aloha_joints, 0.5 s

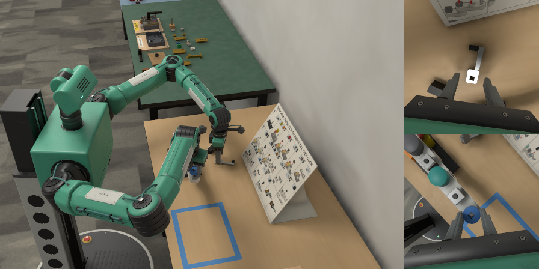R joints 110 32 -94 114 -73 73 9, 496 -26 177, 7 28 -96, 95 -30 -1, 35. L joints 103 45 -108 103 97 -80 48, 587 229 36, 0 0 -100, -14 -99 0, 50. Torso joints 492. Base. Camera 607 -1343 1325, -5 80 -60, 100 5 -1
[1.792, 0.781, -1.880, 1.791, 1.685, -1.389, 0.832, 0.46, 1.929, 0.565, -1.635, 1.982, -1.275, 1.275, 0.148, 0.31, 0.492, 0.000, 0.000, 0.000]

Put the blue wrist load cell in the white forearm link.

[1.791, 0.781, -1.880, 1.791, 1.685, -1.389, 0.832, 0.46, 1.907, 0.563, -1.651, 1.994, -1.307, 1.256, 0.158, 0.00, 0.492, 0.000, 0.000, 0.000]
